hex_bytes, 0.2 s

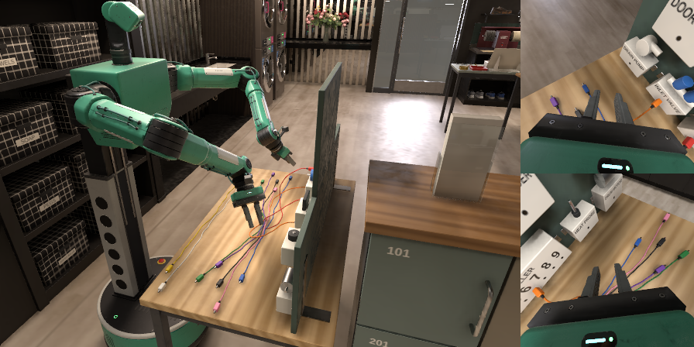R -21 699 1011, 29 77 -57, -89 0 -46, 28. L 142 696 1516, 57 76 32, 50 0 -87, 28. Base. Camera 1649, 0 45 89, 100 1 0

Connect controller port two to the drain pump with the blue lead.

8728D58C26E87F9955BF581B78788791E8056B1BF4800800800
